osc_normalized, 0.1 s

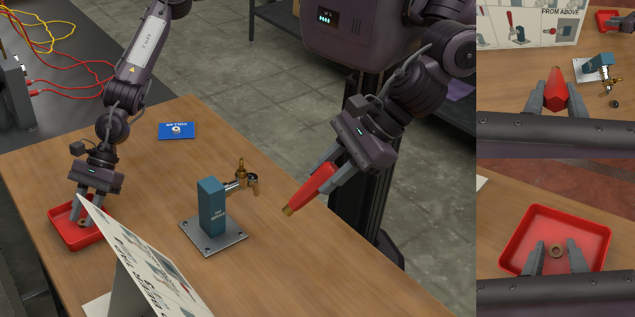R 763 -193 23, 66 22 -72, 32 -95 0, 32. L 537 258 267, 47 -39 -79, -42 -89 19, 30. Base. Camera 1105 616 812, -57 -55 -61, -70 71 0

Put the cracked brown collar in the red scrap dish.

[0.000, 0.000, 0.000, 0.000, 0.000, 0.000, 0.28, 0.000, 0.000, 0.000, 0.000, 0.000, 0.000, 1.00, 0.000, 0.000, 0.000]
